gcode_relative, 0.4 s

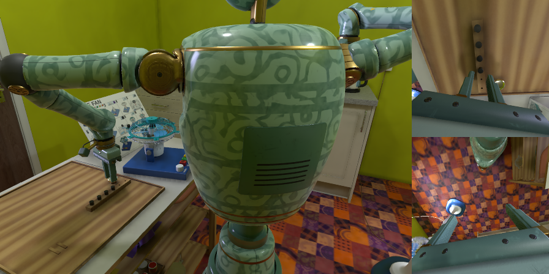R 235 -399 402, 0 0 -100, 57 82 1, 110. L 256 438 79, -1 -1 -100, 79 61 -1, 29. Base. Camera -605 246 573, 91 -17 -38, -18 -98 0

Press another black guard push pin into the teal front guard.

T2 G91 G1 X1.0 Y-0.7 Z-39.9 A0.0 B0.0 C0.0 S24.7
